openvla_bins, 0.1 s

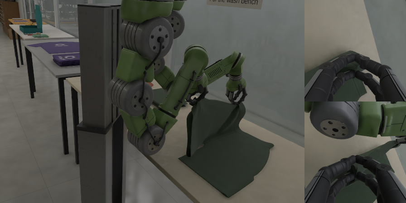R 175 -20 1090, 12 50 86, 91 -40 11, 0, tips 18 -4 146, 18 5 147, -18 8 145, -18 -8 145. L 436 -6 1366, 22 73 65, 93 -35 8, 0, tips 18 4 147, 18 -5 147, -18 -8 145, -18 7 144. Base. Camera 1459, 6 -92 -38

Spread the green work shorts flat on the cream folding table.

128 128 128 128 128 128 0 128 128 128 128 128 128 128 128 128 128 128 128 128 128 128 128 128 128 0 128 128 128 128 128 128 128 128 128 128 128 128 128 128 128
